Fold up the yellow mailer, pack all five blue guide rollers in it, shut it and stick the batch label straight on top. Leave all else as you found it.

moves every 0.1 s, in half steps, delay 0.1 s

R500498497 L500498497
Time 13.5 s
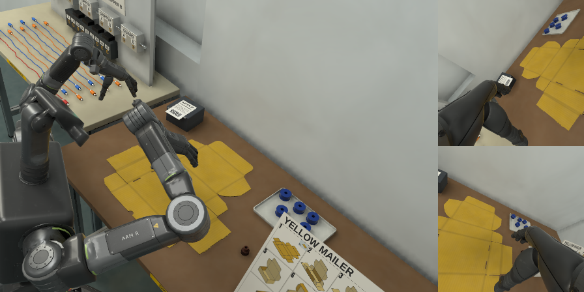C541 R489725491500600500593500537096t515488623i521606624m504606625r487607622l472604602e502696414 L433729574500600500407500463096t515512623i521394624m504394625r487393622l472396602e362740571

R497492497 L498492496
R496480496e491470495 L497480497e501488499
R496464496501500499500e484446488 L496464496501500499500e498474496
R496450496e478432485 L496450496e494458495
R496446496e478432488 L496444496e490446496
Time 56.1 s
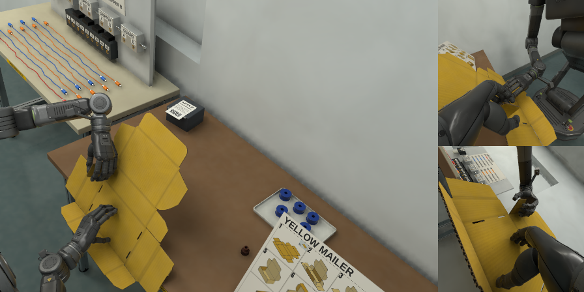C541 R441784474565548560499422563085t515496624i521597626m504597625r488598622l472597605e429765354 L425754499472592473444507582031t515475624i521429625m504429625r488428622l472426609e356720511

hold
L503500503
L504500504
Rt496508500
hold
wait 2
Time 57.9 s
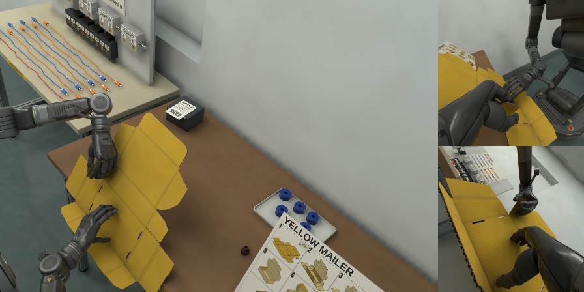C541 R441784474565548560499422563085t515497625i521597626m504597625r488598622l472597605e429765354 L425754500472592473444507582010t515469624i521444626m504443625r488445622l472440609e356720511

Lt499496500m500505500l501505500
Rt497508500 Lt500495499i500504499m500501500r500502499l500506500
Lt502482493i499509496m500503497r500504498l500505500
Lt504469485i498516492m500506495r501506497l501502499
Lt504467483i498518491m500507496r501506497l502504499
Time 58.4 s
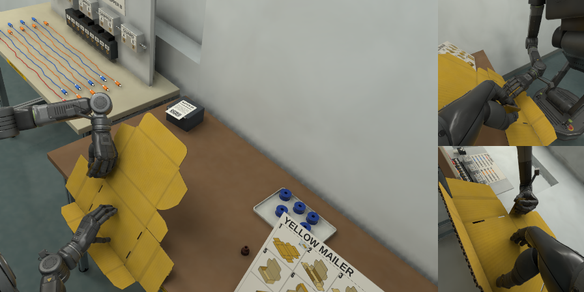C541 R441784474565548560499422563085t515497625i521597626m504597625r488598622l472597605e429765354 L425753500472592473444507583000t515464624i521450625m504448625r487448622l472447610e356720511

R514502505496500502500 L504504504503498500500i498519490m500508496r501506497
R516502506490500508500 L510508507507496495500t504468484i497520490m501508497l501503499
R517500508482500516500t497507501 L515516511510492492500l501503499
R519500509477500525500 L519524512512490489500l502503499
R520500510473500530500m500496501e509500514 L522532512515488486500
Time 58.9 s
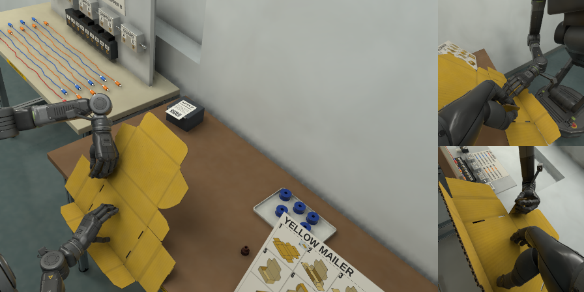C541 R441784474561556556504427568084t514498624i521597626m505597625r488598622l472597605e427765354 L427755500475594476442506582000t516462623i520450625m504449624r487449622l472449609e356720511

R523500510469502534500t498506501e532496524 L522540512518486484500
R523502510467500537500t499506500m499497500e547490534 L522548509520486483500
R523504510467500537500e552486541 L520552507519486482500
R522508509464500537500t500506500m498498500 L519556506519484482500
R519510509464500537500 L516560506517484481500t503469484i498522489r501504499
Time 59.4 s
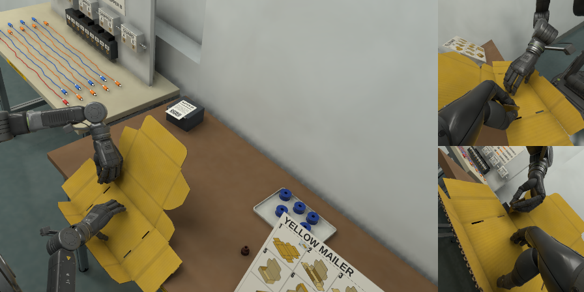C541 R442784476539584536523453585084t514497624i521597626m505595625r488598622l472597605e434764361 L432765503490599488434502575000t516462623i520450625m505449624r488450621l473450609e351725511

R517510508467500537500 L513562504517484481500
R516512506468500536500 L510560501516486482500
R515514508471500533500t500505501m501502500 L507556501516488482500
R513514506476500530500t500504501 L506550500512488484500
R510514501483500522500m501503500 L503542500508492488500
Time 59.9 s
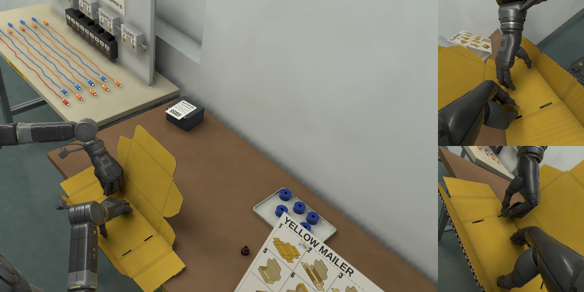C541 R444784477510599507533490594082t514498624i521597626m503594625r488598622l472597605e443759375 L435778503506600503426502567000t517462623i521450625m505450624r488451622l473451609e342732508

L501534501505496494500
R503508497t501501501 L500530503
R501504496t501497500 L497528500t502469484i497522488l499500500
R501492499t501496500 L497526503
R501474499t501496499m499498500 Lt503468483i498520490r500504498l498500500
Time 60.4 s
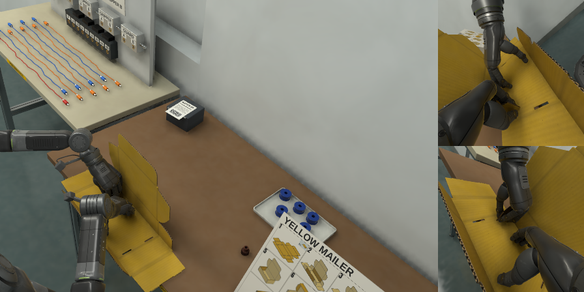C541 R444784477501600500533500594081t515501625i521597626m504599625r488598622l472597605e444757379 L436784503512599507424505565000t516462623i521450625m505450624r488451621l475452609e338735506

R503468503
R503482503m500499500
Rt500499500
hold
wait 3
R504502504
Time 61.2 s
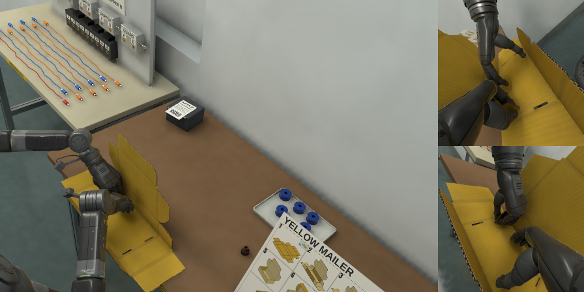C541 R444780477500600500533500594085t515496624i521597626m504597625r488598622l472597605e445757380 L436784503512599507424505565000t516462623i520450625m505450624r487452621l474451609e338735506

R506502505
hold
hold
hold
R508454488503506500500t500504500i500497500m500496500r500496500l501487504e538480497
R513414468507514501500t500510500i500491500m500491500r500491500
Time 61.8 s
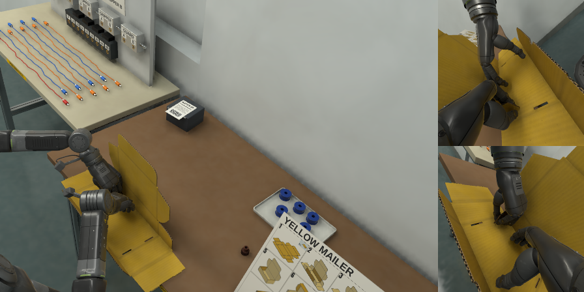C541 R445780477500600500533500594085t515496624i521597626m504597625r488598622l472597605e445757380 L436784503512599507424505565000t516462623i520450625m505450624r487452621l474451609e338735506

R522420434513526501500t500512500i500489500m500488500r500488500e513502455
R528456404517536502500t500511500i500489500m500489500r500489500e484524416
R532474386520542502500t500508500i500496500m500498500r500494500l499500500
R535480383521542503500t499500500m500499500r500499500l500499500
R534494382520542502500t500502500i500498500m500498500r500499500
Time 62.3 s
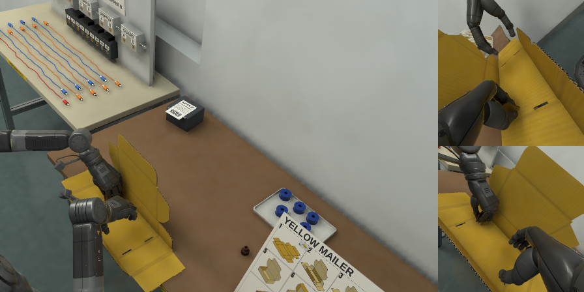C541 R450764459501599513555489583057t515511625i521583626m504583625r488584622l473585609e448758365 L436784503512599507424505565000t516462623i520450625m505450624r487452621l474452609e338735506

R531516388517538502500t501515498i500491499m500494499
R528550415511528502500t500501500i500499500m500498500
R526574448507516501500i500501500
R523580480
R523566504500502500500e492496482
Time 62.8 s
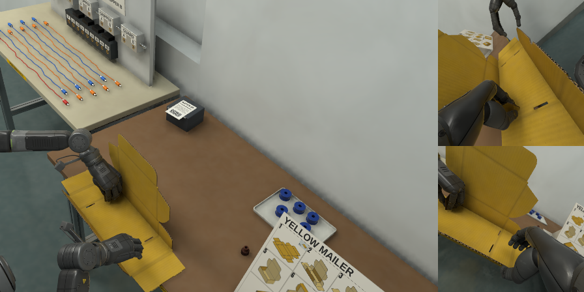C541 R458772436505596526576480562051t515515624i521581625m504581625r488583622l473584609e439758334 L436784503512599507424505565000t516462623i520450625m505450624r487452621l474452609e338735506

R537532525497502503500e518500519
R553500537495504506500
R556486545491506510500
R548490548488506516500
R531492555487508521500
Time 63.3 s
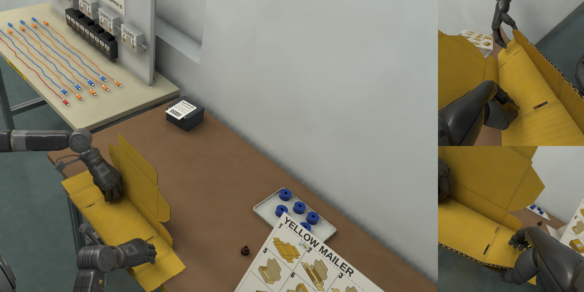C541 R468779441502597523578485560055t515511625i521582625m504581625r488583622l473584609e443758340 L436784503512599507424505565000t516462623i520450625m505450624r487452621l474452609e339735506

R513490557487508518500t501502500
R489486557492508512500
R472484552496508504500
R460490545499508501500t502502500
R455498535499508501500
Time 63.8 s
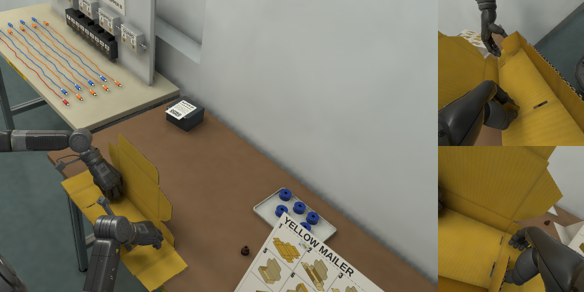C541 R468776455491598515583500555055t514511624i521582625m504581625r488583622l473584609e446759361 L436784503512599507424505565000t516462623i520450625m505450624r487452621l474452609e338735506

R454506524500506500500e479508527
R461510516500504500500t502500500
R478508507
R496502502t502499500
R522496496500498500500
